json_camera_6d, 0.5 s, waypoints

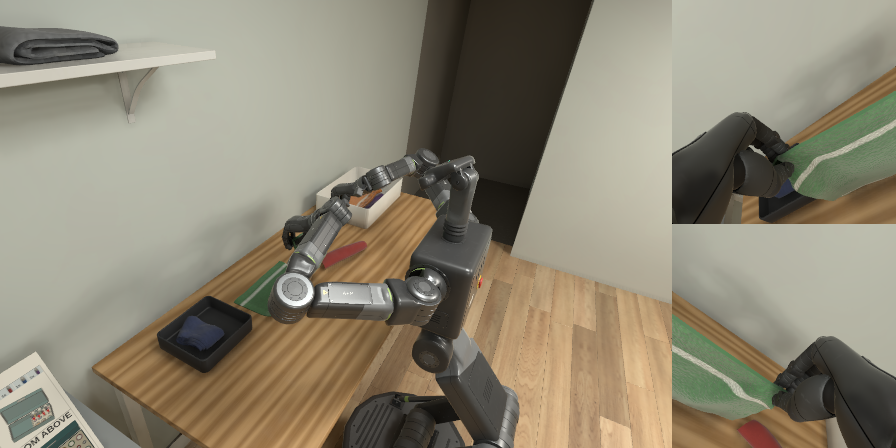R 0 -50 1460, -26 77 59, -83 -48 27, 0, tips 14 39 125, 21 51 126, 2 49 126, -13 47 122, -27 49 110. L -130 62 1258, -25 77 59, 84 48 -27, 0, tips 17 -48 121, 22 -56 126, 5 -54 125, -13 -49 122, -27 -51 110. Base. Camera 1052, 5 -86 -50
{"right": {"position": [0.000, -0.050, 1.460], "rotation": [-0.490, 0.419, -0.764, -0.833, -0.484, 0.268], "gripper": 0.000, "thumb": [0.014, 0.039, 0.125], "index": [0.021, 0.051, 0.126], "middle": [0.002, 0.049, 0.126], "ring": [-0.013, 0.047, 0.122], "little": [-0.027, 0.049, 0.110]}, "left": {"position": [-0.130, 0.062, 1.258], "rotation": [0.486, -0.423, 0.765, 0.836, 0.479, -0.267], "gripper": 0.000, "thumb": [0.017, -0.048, 0.121], "index": [0.022, -0.056, 0.126], "middle": [0.005, -0.054, 0.125], "ring": [-0.013, -0.049, 0.122], "little": [-0.027, -0.051, 0.110]}, "base": [0.000, 0.000, 0.000]}

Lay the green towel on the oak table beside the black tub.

{"right": {"position": [0.096, 0.130, 1.497], "rotation": [-0.488, 0.420, -0.765, -0.843, -0.001, 0.538], "gripper": 0.000, "thumb": [0.022, 0.084, 0.097], "index": [0.017, 0.024, 0.111], "middle": [0.006, 0.037, 0.119], "ring": [-0.013, 0.047, 0.122], "little": [-0.027, 0.050, 0.110]}, "left": {"position": [-0.033, 0.241, 1.295], "rotation": [0.484, -0.420, 0.767, 0.845, -0.001, -0.534], "gripper": 0.000, "thumb": [0.020, -0.079, 0.101], "index": [0.020, -0.031, 0.113], "middle": [0.005, -0.042, 0.119], "ring": [-0.013, -0.049, 0.122], "little": [-0.027, -0.051, 0.110]}, "base": [0.000, 0.000, 0.000]}
